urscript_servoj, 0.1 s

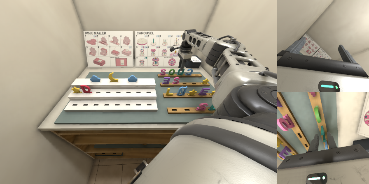R joints 85 68 -85 35 84 -90 -85, 397 -679 91, -5 -6 -100, 79 -61 0, 28. L joints 142 22 -63 56 89 -73 53, 457 84 763, 83 -54 -14, -38 -74 56, 110. Torso joints 379. Base. Head -38 44. Camera 104 -50 436, 57 -44 -69, -62 -79 0
servoj([1.4896, 1.1932, -1.4793, 0.6159, 1.4574, -1.5658, -1.4919]) # right
rq_move(191) # right
servoj([2.4769, 0.3829, -1.1014, 0.9779, 1.5617, -1.2702, 0.9193]) # left
rq_move(0) # left
set_torso([0.379])
set_base([0.000, 0.000, 0.0000])
set_head([-0.6636, 0.7674])

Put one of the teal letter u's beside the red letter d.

servoj([1.4178, 1.1881, -1.4690, 0.6141, 1.4874, -1.5107, -1.4858]) # right
servoj([2.4772, 0.3845, -1.1010, 0.9797, 1.5619, -1.2707, 0.9199]) # left
